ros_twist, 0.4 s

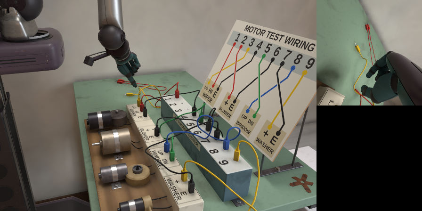R 384 16 122, 43 -4 -90, 10 100 0, 9, tips 15 30 124, 15 64 125, 6 43 74, -10 40 66, -21 39 60. Base. Camera 148 -930 489, 30 85 -43, 94 -33 0

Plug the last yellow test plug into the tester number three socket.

twist: {linear: {x: 0.036, y: 0.100, z: -0.035}, angular: {x: 0.11, y: 0.71, z: -0.14}}
gripper: {position: 0.009}
thumb: {thumb_x: 0.000, thumb_y: 0.000, thumb_z: 0.000}
index: {index_x: 0.000, index_y: 0.000, index_z: 0.000}
middle: {middle_x: 0.000, middle_y: 0.000, middle_z: 0.000}
ring: {ring_x: 0.000, ring_y: 0.000, ring_z: 0.000}
little: {little_x: 0.000, little_y: 0.000, little_z: 0.000}
cmd_vel: {linear: {x: 0.000, y: 0.000}, angular: {z: 0.000}}
